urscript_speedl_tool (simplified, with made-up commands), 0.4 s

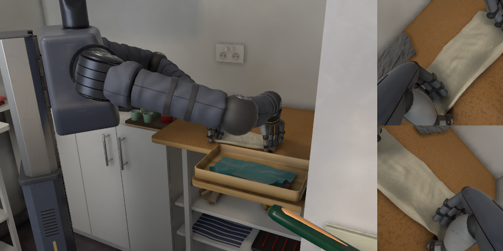R 261 546 1147, 2 100 1, 31 -2 95, 30, tips 13 11 124, 21 56 125, 4 56 125, -13 58 122, -28 60 109. L 90 544 1230, 3 100 0, -67 2 -74, 31, tips 13 -11 124, 21 -57 126, 4 -57 125, -12 -58 122, -27 -59 110. Base. Camera 1421, -1 37 93, 100 3 0

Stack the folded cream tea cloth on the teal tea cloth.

right: speedl(in_tool([0.000, 0.000, 0.000, 0.00, 0.00, 0.00]), a=5)
right: rq_move(172)
right: set_thumb([0.000, 0.000, 0.000])
right: set_index([0.000, 0.000, 0.000])
right: set_middle([0.000, 0.000, 0.000])
right: set_ring([0.000, 0.000, 0.000])
right: set_little([0.000, 0.000, 0.000])
left: speedl(in_tool([-0.001, 0.001, 0.006, -0.03, 0.00, 0.00]), a=5)
left: rq_move(171)
left: set_thumb([0.000, 0.000, 0.000])
left: set_index([0.000, 0.000, 0.000])
left: set_middle([0.000, 0.000, 0.000])
left: set_ring([0.000, 0.000, 0.000])
left: set_little([0.000, 0.000, 0.000])
set_base([0.000, 0.000, 0.000])
